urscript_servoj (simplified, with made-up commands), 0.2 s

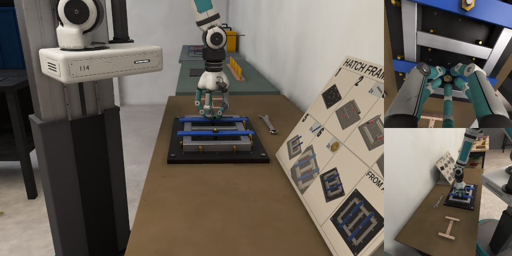R joints -57 31 128 0 21 -132, 273 337 925, 0 0 -100, -99 -15 0, 28, tips 0 -22 146, 20 -6 146, 13 17 146, -13 18 146, -21 -7 146. Torso joints 791. Base. Camera 1029 -380 1255, -72 60 -34, 64 77 -1
servoj([-1.0025, 0.5378, 2.2346, 0.0079, 0.3683, -2.2978])
rq_move(210)
set_thumb([0.000, -0.022, 0.146])
set_index([0.020, -0.006, 0.146])
set_middle([0.013, 0.017, 0.146])
set_ring([-0.013, 0.018, 0.146])
set_little([-0.021, -0.007, 0.146])
set_torso([0.791])
set_base([0.000, 0.000, 0.0000])

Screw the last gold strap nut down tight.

servoj([-1.0032, 0.5397, 2.2349, 0.0078, 0.3661, -2.2931])
rq_move(211)
set_thumb([0.000, -0.021, 0.146])
set_index([0.020, -0.007, 0.146])
set_middle([0.013, 0.018, 0.146])
set_ring([-0.013, 0.017, 0.146])
set_base([0.000, 0.000, -0.0001])
